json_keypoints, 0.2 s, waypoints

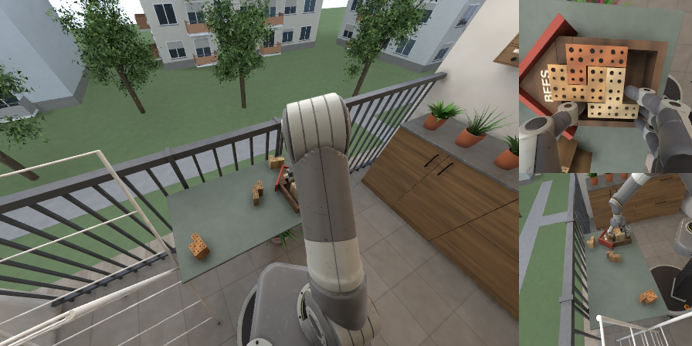R 568 61 80, 1 -3 -100, -81 -59 1, 93, tips 0 -47 176, 30 41 178, 0 69 178, -30 66 178. Base. Camera 17 169 805, 64 10 -76, 16 -99 0
{"arm": {"points": [566.5, 64.9, 200.2, 613.8, 94.6, 79.9, 522.3, 28.2, 80.7], "thumb": [0.0, -47.4, 176.1], "index": [30.3, 40.7, 178.5], "middle": [0.0, 69.0, 177.9], "ring": [-30.3, 66.4, 178.4]}, "base": [0.0, 0.0, 0.000]}

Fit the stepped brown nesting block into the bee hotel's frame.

{"arm": {"points": [566.6, 65.0, 213.1, 613.5, 94.5, 92.8, 522.8, 28.6, 93.5], "thumb": [0.0, -47.3, 175.8], "index": [30.3, 40.8, 178.4], "middle": [0.0, 68.6, 178.0], "ring": [-30.3, 66.1, 178.5]}, "base": [-0.1, 0.0, 0.000]}
